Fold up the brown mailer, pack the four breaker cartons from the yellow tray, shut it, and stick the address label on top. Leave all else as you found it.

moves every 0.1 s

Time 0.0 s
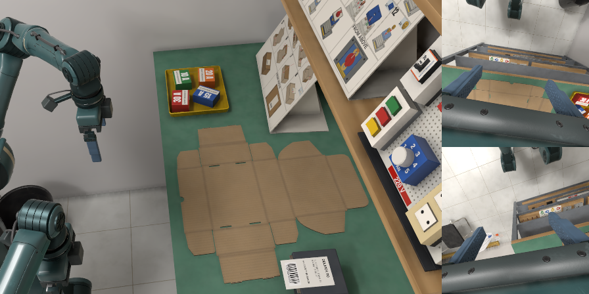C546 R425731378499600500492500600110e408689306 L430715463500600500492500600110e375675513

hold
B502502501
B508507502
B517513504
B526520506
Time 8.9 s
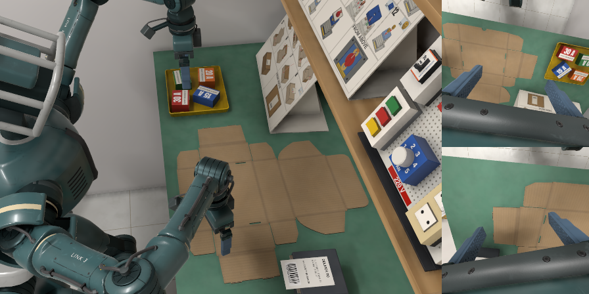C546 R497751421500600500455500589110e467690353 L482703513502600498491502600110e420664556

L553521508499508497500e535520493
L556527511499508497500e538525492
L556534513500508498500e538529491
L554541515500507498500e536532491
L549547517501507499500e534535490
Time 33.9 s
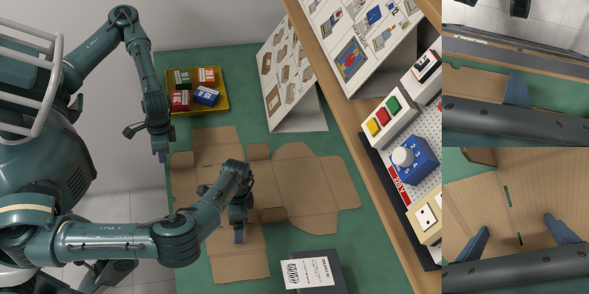C546 R511782449501600500486501599096e481702385 L460773501501600500486500599000e432700568

L518489502e502492496
L520482502
L525480503
L533482504
R500520499 L541488505
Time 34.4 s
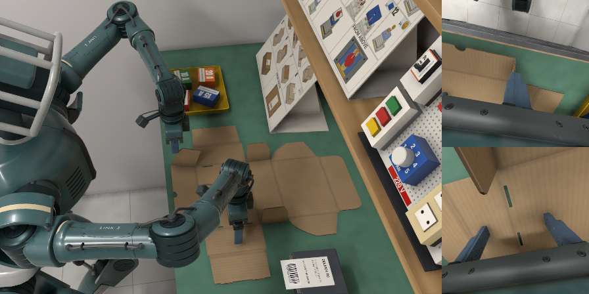C546 R511782449501600500486501599096e481702385 L469764502500600499486500599000e433696566

R500520499500500500500 L545496506
R500519499501500495500 L544506506e515500487
R500519499502500489500 L539513506e515504488
R500518499503500484500 L528516505
R500518499503500482500 L517516503
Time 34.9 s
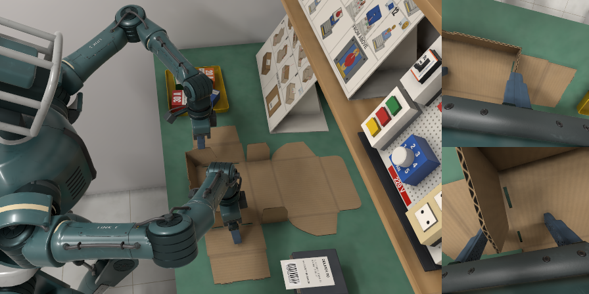C546 R511782449520598502487501599096e481698382 L489762504501600499486501599000e440695561

R500518499503500482500 L509515502
R500518499503500484500 L504512502
R497519500502499490500 L509504505
L516496509501500500500
R495519499 L533498514501500496500
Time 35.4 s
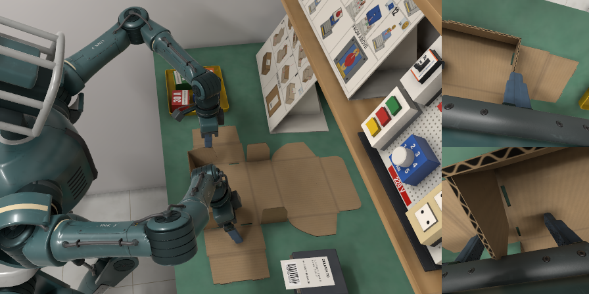C546 R512781449535594504487501599096e480695381 L494762507501600500486500599000e441696560

L544504516501500492500
L551511517501500491500e511506490
L552513516501500490500e513507488
L554513513502500490500e515510485
R496519498501500496500 L555514510502500489500e517513482
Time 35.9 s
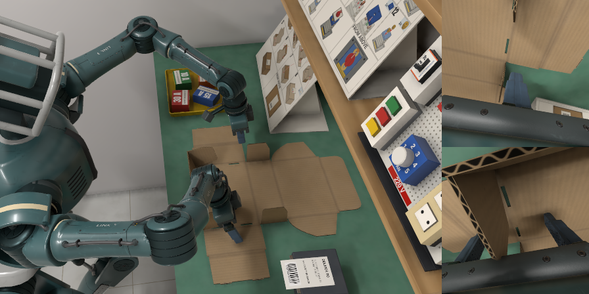C546 R512781449535594504486501599096e479695381 L520767515517599502486500599000e447700554

L555514508501500489500e519515479
L554515507501500490500e519516476
L550512502501500491500e518514473
L541510496501500492500
L524507490
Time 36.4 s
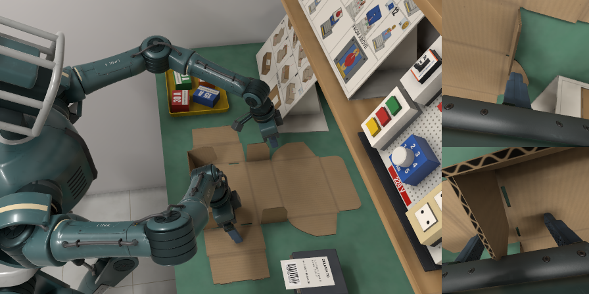C546 R512781449535594504486501599096e479695381 L544773516531595504486500599000e457708541

L506505486500500499500
L499503490
hold
hold
L501501500
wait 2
L501501499
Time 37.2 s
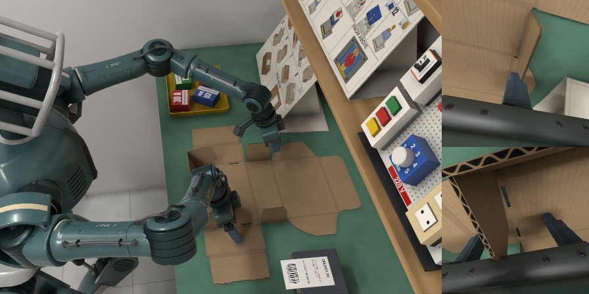C546 R512781449535594504486501599096e479695381 L544774513531595504486500599000e458709538

L501502499
hold
hold
hold
L493498499
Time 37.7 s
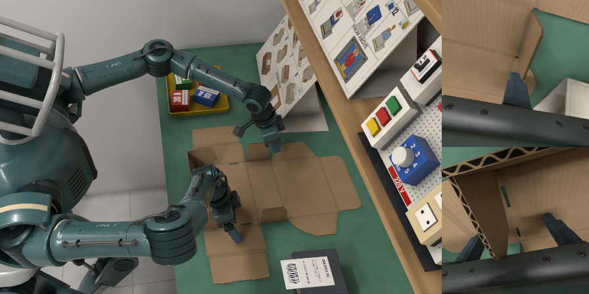C546 R512781449535594504486501599096e479695381 L544774513531595504486500599000e458709538

L485493498
L481486498501500499500
L481481497501500497500
L475480496500501497500
L469481496500501497500e481480523
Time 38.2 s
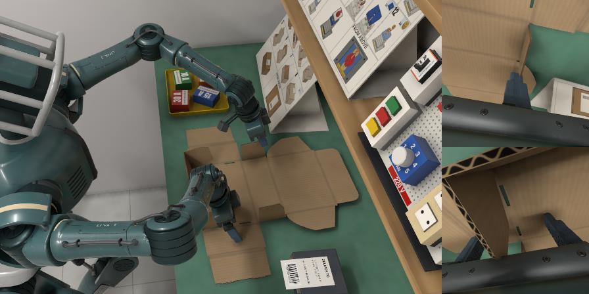C546 R511781449535593505485500599095e479695381 L532765512536593505487500599000e452702548

L464487495500500497500e479482523
L462494494500500496500e479487522
L462503494500500497500
R500519495501501496500 L465510494501500499500
R503517496502501492500 L472517495501500501500
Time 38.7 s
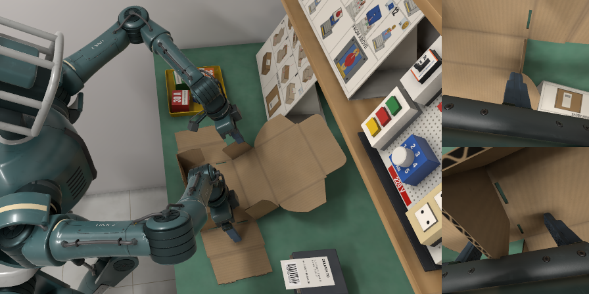C546 R511781449537593505486500599095e480695382 L515760508545589506487500599000e442695559

R506514497502501488500e501503502 L480523498500500502500
R509512498503500485500 L489524500
R508510499503499484500 L494524501
R504511498502499488500
R501513498
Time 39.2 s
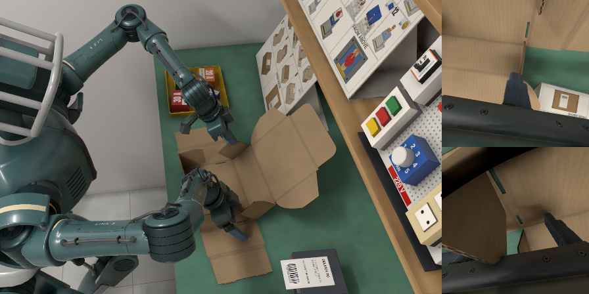C546 R515780449552585507486500599096e479694382 L512760507547588506487500599000e440695561

hold
hold
L495522502500500506500
L490522501499500507500
L486521500499500508500
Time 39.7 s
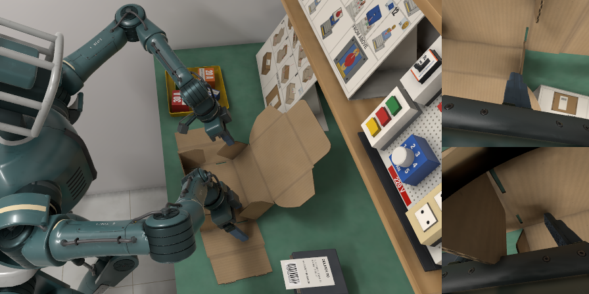C546 R516780450552585507486500599096e479694382 L509760507545589505487501599000e439695561

L484521500499499508500
L484522500500499507500
L484522500500500506500e500503501
L486523500500500504500
L489523500
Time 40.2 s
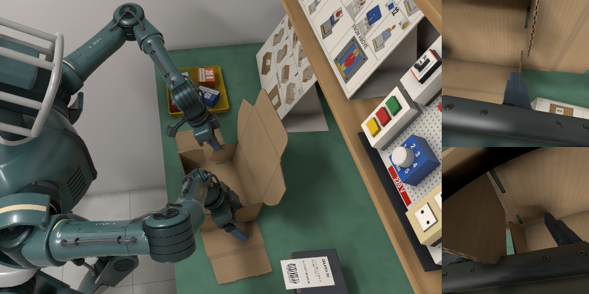C546 R516780450552585508486500599096e479694382 L499765505538592505487500599000e438695562

R496514498 L492522501
L495519502
L499517503
hold
hold
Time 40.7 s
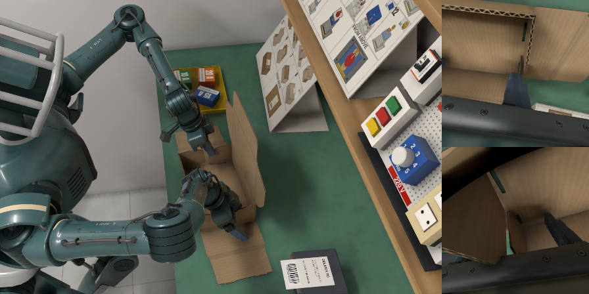C546 R516780450552585508486500599096e479694382 L496768504538592505487500599000e438696563

hold
R496514498500500497460
R496514498500500497460
R497514498500500496460
R497514498500500496460
R496514498500500497460
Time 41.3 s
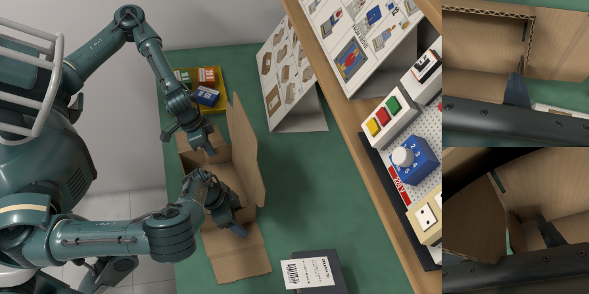C546 R516780450552585507486500599066e479694382 L496768504538592505487500599000e438696563

R496514498500500497460
R496513498501500496460
R496513498501500496460
R496514498500500497461
hold
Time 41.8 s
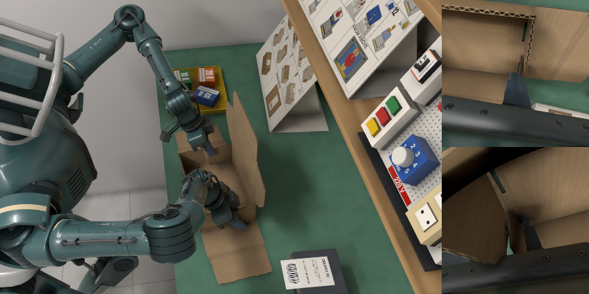C546 R516780450552585508486499599026e479694382 L496768504539592505487500599000e438696563

hold
hold
L503511502
hold
hold
hold
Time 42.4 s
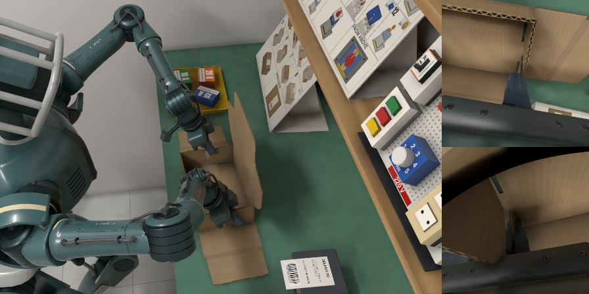C546 R515780450552585508484500599002e479694382 L496768504539592505487500599000e438696563

hold
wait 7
L502504502
L502491502
L503483507500498503500
L503482516499495505500
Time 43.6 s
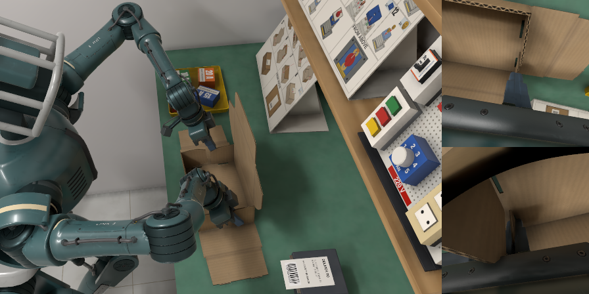C546 R515780450552585508484500599002e479694382 L497763506536593506485500599000e436695564

L502488523499492507500e490495507
L502490526498491508500e489494507
L496496531498493509500
L485507541498497513500
L480515542497500514500
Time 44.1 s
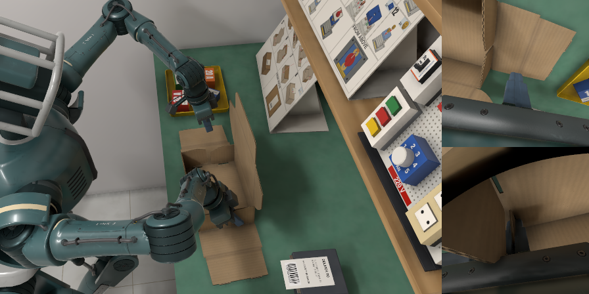C546 R515780450552585508484500599002e479694382 L492761524518598505474500597000e429695569

L483516534497500511500
L486515526498500508500
L488514524499500507500
L489515524499500506500
L490517524499500505500e488507507
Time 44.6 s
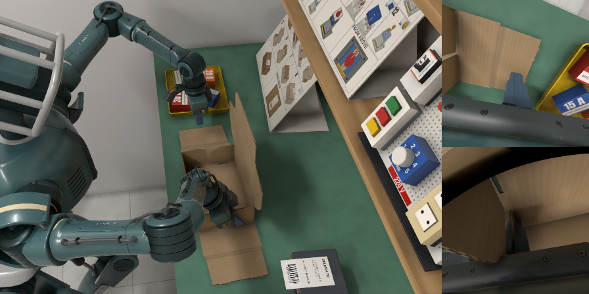C546 R515780450552585508484500599002e479694382 L484769538505600501475501597000e420701576

L491518524499500504500e489507506
L492519524499500504500e489508506
L493522522e490508505
L495526518
L498524512
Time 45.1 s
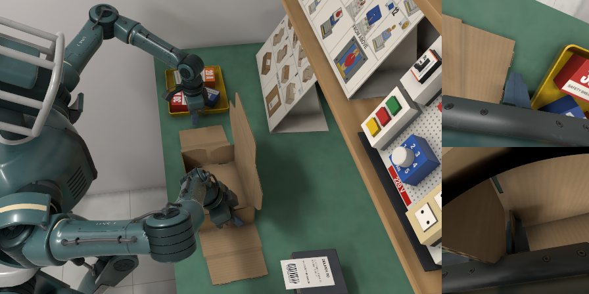C546 R515780450552585508484500599002e479694382 L480780549501600500475501597000e414705579

L500518505
L502510496
L504505487
L504503485500500501500
L503503489
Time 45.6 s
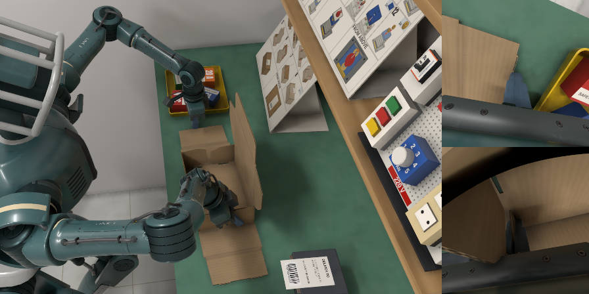C546 R515780450552585508485500599002e479694382 L481783547500600501474499597000e417706578

hold
hold
L502499496499503500500
L502496497499505500500
L502491497499504499500
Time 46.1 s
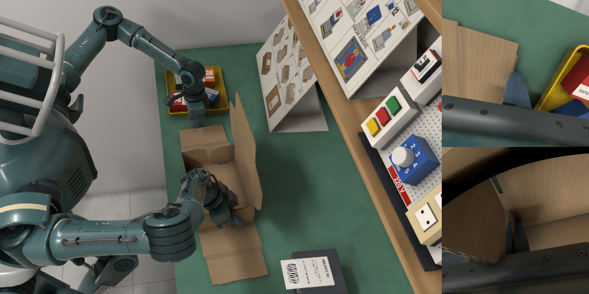C546 R515780450552585508485500599002e479694382 L481782547500600501478499598000e417706578

L503487496
L504483494499501500500
L505480491
L507476486
L509474479e511486493
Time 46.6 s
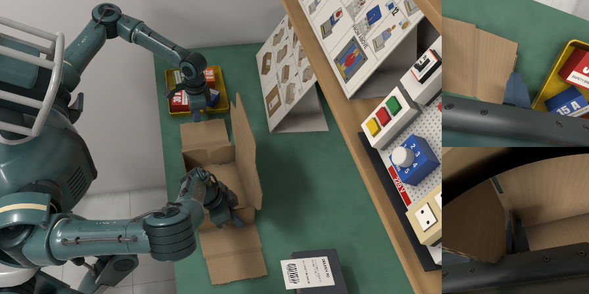C546 R515780450552585507486501599002e479694382 L483772543500600501479499598000e417703577

L511480473
L512489470
L512498471
L511503474
L507502484
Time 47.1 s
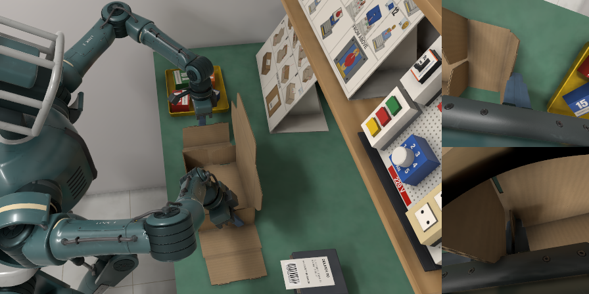C546 R515780450552585507486501599002e479694382 L488768530500600500480500598000e426699572

L503501493
L502501498
hold
L501501500500500500540
L502493497500500500540
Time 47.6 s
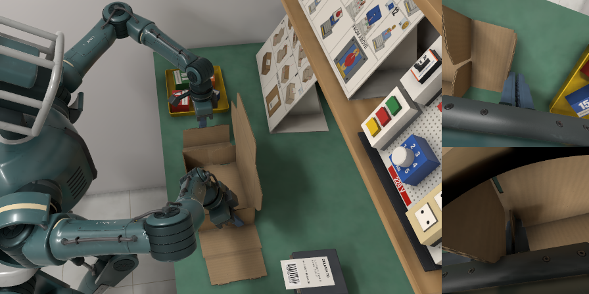C546 R515780450552585507486501599002e479694382 L488768530501600500479500598008e427699572

L504483492500500500540
L505478485500500500540
L506479480500500500540e510486489
L507483474500500500539
L508488470
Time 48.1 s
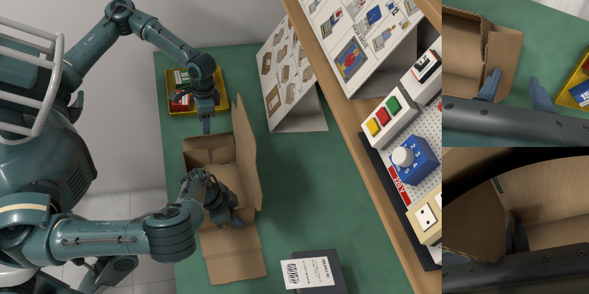C546 R515780450552585507486500599002e479694382 L490758520501600500480500598053e431694567

L507496469
L507503471
R501511498 L507510473
R501507497 L507515475
R501506497 L505520482e514505488
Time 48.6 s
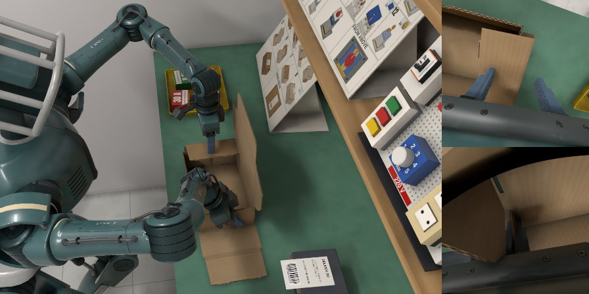C546 R515780449552585507486501599002e479694382 L494761506501600500479500598070e441693559

R501506498 L502521490e509505493
L501516497e504503497
L500509499e502503499
Le500501500
L500501500500500501500
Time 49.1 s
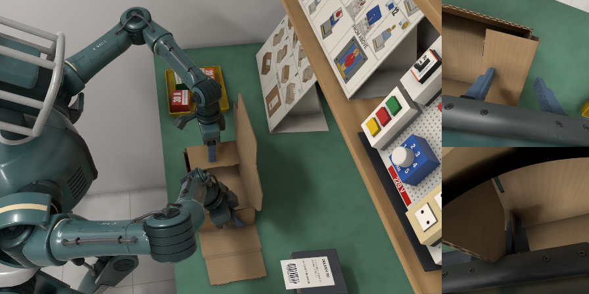C546 R515780449552585507486501599002e479694382 L494766504501600500479500598070e443695557

hold
hold
L514506497501502492460
L527511495503503484460
L529517500504502480460
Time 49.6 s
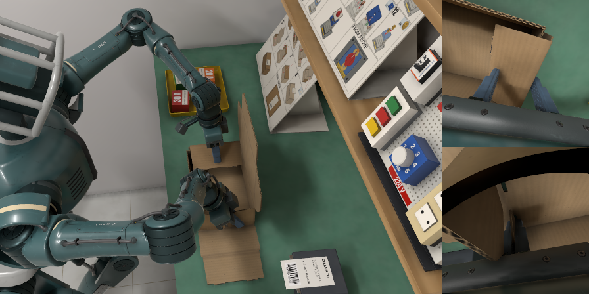C546 R515780448552585506487501599002e479694382 L500767503514599502482500598052e444695556

L523523507504500480460
L515526508503499480461
L508522509504499481500
L503514506502500487500e497503504
L501514504e500503501
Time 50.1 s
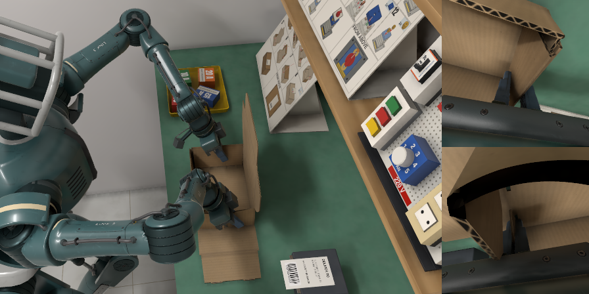C546 R515780448552585506486501599002e479694381 L505775507542590506483501599014e441698560

L500514501
hold
hold
hold
L500512499501498501497
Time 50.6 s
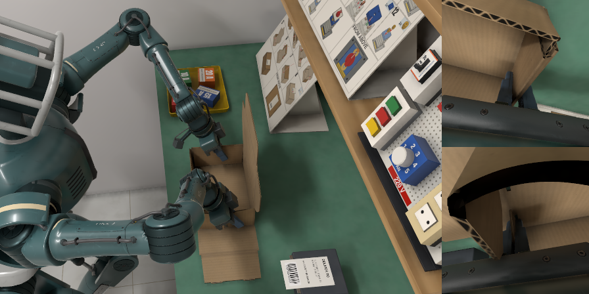C546 R515780448552585506486501599002e479694382 L505775507543590506484501599011e441698561

hold
hold
hold
hold
hold
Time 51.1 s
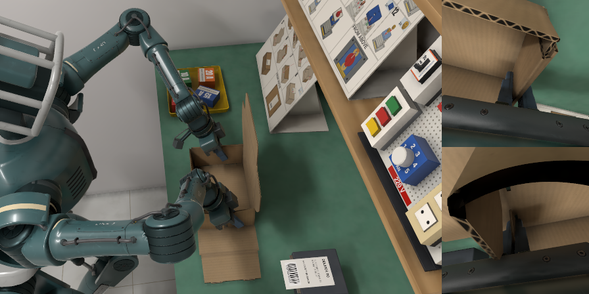C546 R515780448552585506486501599002e479694382 L505775507543590506484501599010e441698561

hold
hold
hold
hold
L501518500501503502500
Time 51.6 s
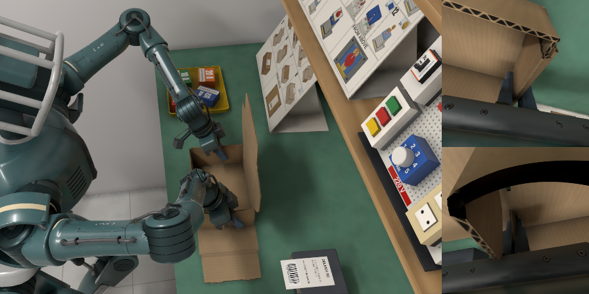C546 R515780448552585506486501599002e479694382 L505775507543590506484501599010e441698560

L502524501501507502500
L502531502500505502500
L501534503
L500530503
hold
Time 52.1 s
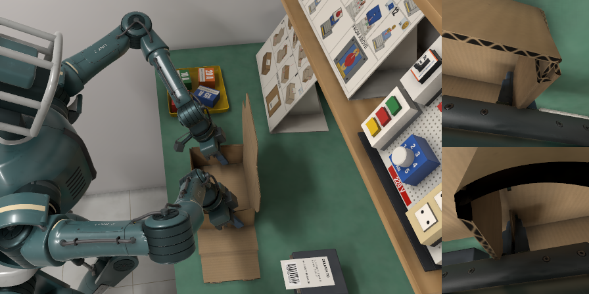C546 R515780448552585506486501599002e479694382 L506780507543590505490499599009e442701560

hold
hold
L500524503499501501497
L500524503499501501497
L500523503499501501497
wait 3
R502507502501500497510
R502508502501500496507
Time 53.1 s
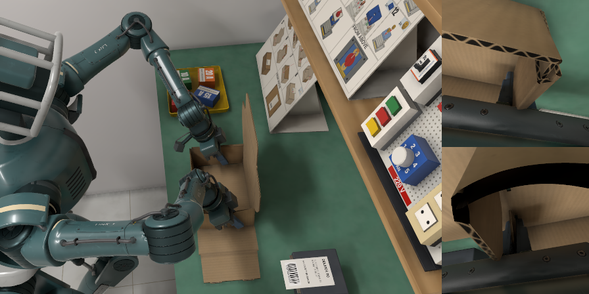C546 R515780449553585507487501599009e479694382 L506780507543590505490499599009e442701560

R505510502501500495500
R507513502501500494500
R510514501501500494500
R509513501501500494500
R507512500e503514499
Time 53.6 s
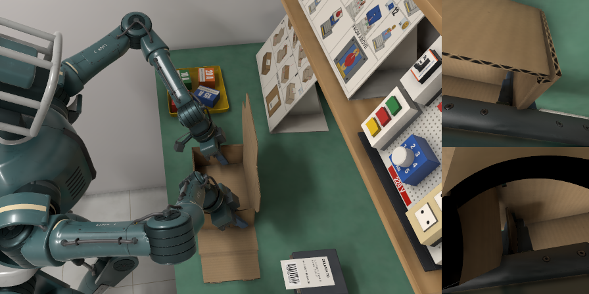C546 R518780449559581508486500599008e480696382 L506780507543590505490499599009e442701560

Re502511498
hold
hold
L503503501500500501500
hold
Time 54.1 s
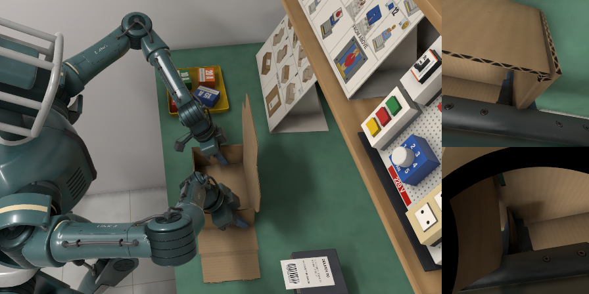C546 R518781450558581508486500599008e480697382 L506780507542591505490499599009e442701560

hold
hold
L501501500500500500500
hold
hold
hold
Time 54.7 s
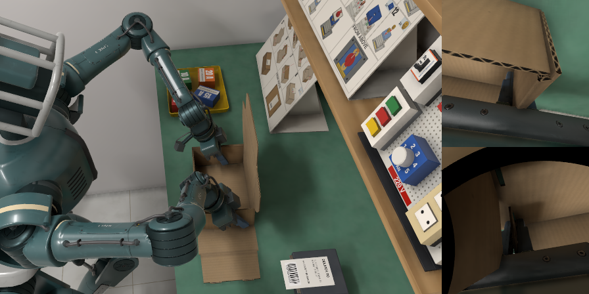C546 R518781450558581508486500599008e480697382 L506780507542591505490499600009e442701560

R502511498500500497492
R502508498
R501506499 L501503500
R500505501 L501513501499500500500
L500523502499501500500
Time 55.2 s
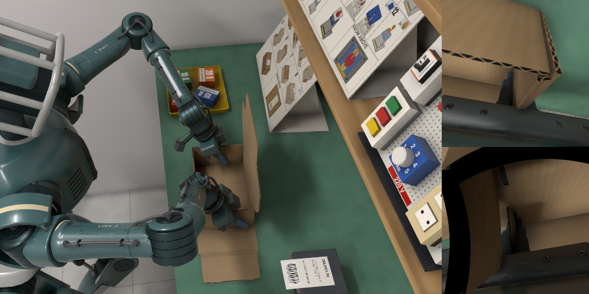C546 R518781449559580507487501599002e480697382 L506780507542591505490499600009e442701561

L500526503
L500527503
hold
hold
hold
L500527504
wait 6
L502503501500500500500
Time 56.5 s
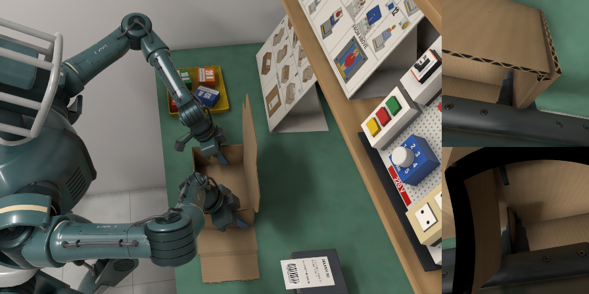C546 R518781449559580507487501599002e480697382 L506780507542591505491499600009e442702561

hold
hold
hold
L501501500500500500500
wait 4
L501501500500500500504
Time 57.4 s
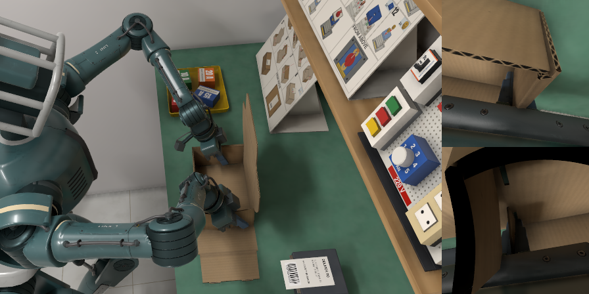C546 R518781449559580507487501599002e480697381 L506780507541591505491499600009e442702561

hold
hold
hold
hold
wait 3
L500514504500499499496
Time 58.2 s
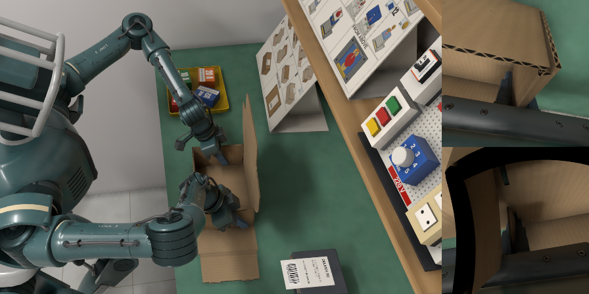C546 R518781449559580507487501599002e480697381 L506780507541591504491499600013e442702561

L499524506499499497500
L499526506
L498526506
hold
hold
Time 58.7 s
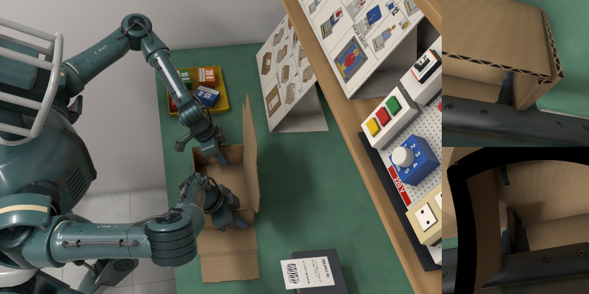C546 R518781449559580507487501599002e480697382 L506780507543590504490500600010e442703561

hold
hold
L498536508499500499500
L499545510
R502502501500500500500 L502503501500500500500
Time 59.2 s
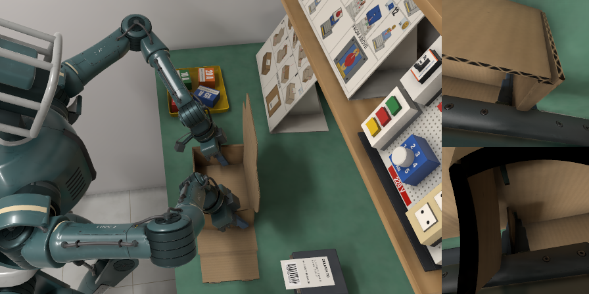C546 R518781449559580507487501599002e480697382 L506781507542591504490500600010e442703561

L503503502
hold
L502504501499500496500
hold
R500502501500500499512
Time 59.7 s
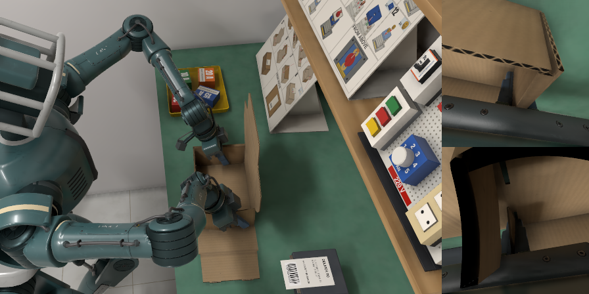C546 R518781449558581507487501599002e480697382 L506781508540592504491500600009e442703561

R500500501 L501507501
R500496501 L501510501
R497489500500501502500 L501511501
R492483499499503506500
R488480499499504509500
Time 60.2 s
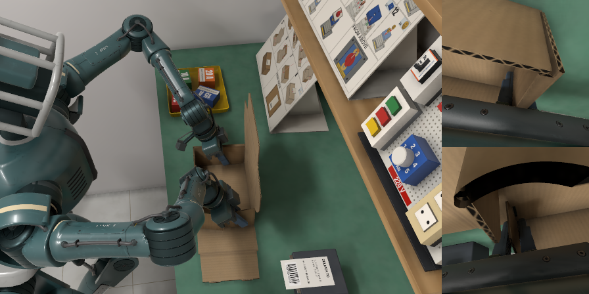C546 R516776449555583505488501599014e479694381 L506781508540591504491500600009e442703561

R486480499499505510500
R487478498499504510500e494484496
R489476498499502510500e493483494
R491474498499500510500
R492474497499500510500
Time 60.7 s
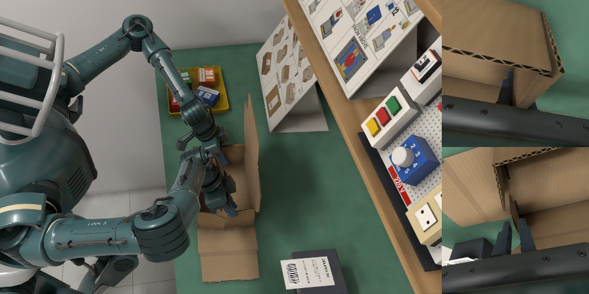C546 R509764448540592502493501600014e476686378 L506781508541591504491500600009e442703561

R493478485499500513500
R494485467499500516500
R496498452499500518500
R498511446498501519500e490514462
R500519453498501517500e492514471
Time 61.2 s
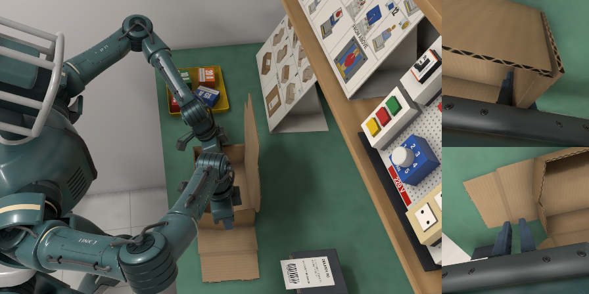C546 R506759430513599500493501600014e471688362 L506781508541591504491500600009e442703561

R502519464499500511500
R503518471499500507500
R503517473499500506500
R503520468499500505500
R503527460
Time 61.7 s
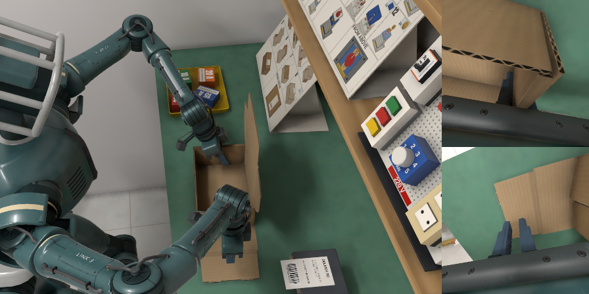C546 R507768413498600499493501600014e468695352 L506781508541591504491500600009e442703561

R502524466e489510480
R501513483
hold
hold
hold
hold
